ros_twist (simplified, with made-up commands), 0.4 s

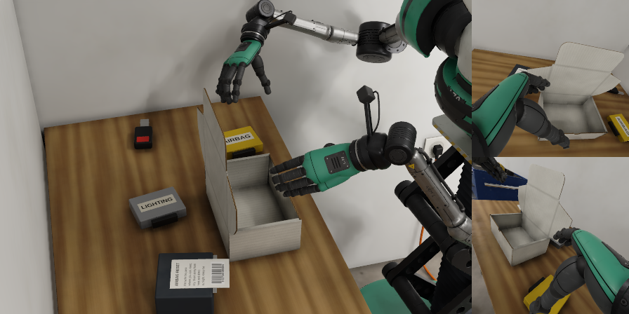R 450 -341 162, 2 50 -87, 82 48 30, 96, tips 15 -22 118, 21 116 119, 4 117 119, -13 117 116, -28 114 95. L 484 37 241, 8 -75 -65, -99 -13 3, 96, tips 15 12 123, 21 -106 124, 4 -106 125, -13 -107 122, -28 -104 102. Base. Camera 969 1063 1133, -25 -75 -61, -94 33 -1

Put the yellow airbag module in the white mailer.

right_twist: {linear: {x: 0.007, y: -0.009, z: -0.036}, angular: {x: -0.36, y: -0.32, z: 0.48}}
right_gripper: {position: 0.096}
right_thumb: {thumb_x: 0.000, thumb_y: 0.000, thumb_z: 0.000}
right_index: {index_x: 0.000, index_y: 0.000, index_z: 0.000}
right_middle: {middle_x: 0.000, middle_y: 0.000, middle_z: 0.000}
right_ring: {ring_x: 0.000, ring_y: 0.000, ring_z: 0.000}
right_little: {little_x: 0.000, little_y: 0.000, little_z: 0.000}
left_twist: {linear: {x: 0.000, y: 0.000, z: 0.000}, angular: {x: 0.00, y: 0.00, z: 0.00}}
left_gripper: {position: 0.096}
left_thumb: {thumb_x: 0.000, thumb_y: 0.000, thumb_z: 0.000}
left_index: {index_x: 0.000, index_y: 0.000, index_z: 0.000}
left_middle: {middle_x: 0.000, middle_y: 0.000, middle_z: 0.000}
left_ring: {ring_x: 0.000, ring_y: 0.000, ring_z: 0.000}
left_little: {little_x: 0.000, little_y: 0.000, little_z: 0.000}
cmd_vel: {linear: {x: 0.000, y: 0.000}, angular: {z: 0.000}}
